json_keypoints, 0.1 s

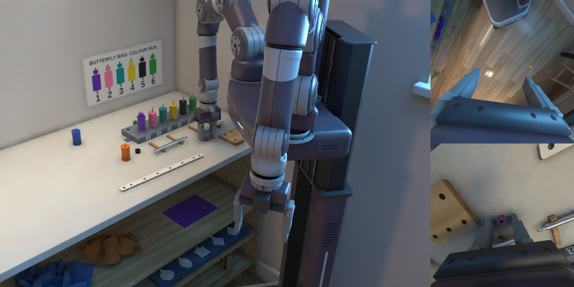R 136 -449 817, 0 0 -100, 95 30 0, 40. L 182 402 1039, 0 -1 -100, -87 50 0, 94. Base. Camera 471 1184 1704, -19 -85 -48, -98 20 4
{"right": {"points": [135.6, -448.7, 937.1, 107.3, -457.8, 817.0, 164.8, -439.7, 817.2]}, "left": {"points": [182.1, 403.0, 1158.7, 132.2, 430.5, 1038.7, 230.9, 373.4, 1038.8]}, "base": [0.0, 0.0, 0.000]}

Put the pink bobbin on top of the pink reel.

{"right": {"points": [136.8, -448.7, 934.4, 107.6, -458.2, 814.5, 165.0, -440.2, 814.3]}, "left": {"points": [182.0, 403.2, 1158.6, 132.2, 430.6, 1038.5, 230.9, 373.6, 1038.7]}, "base": [0.1, 0.0, 0.000]}
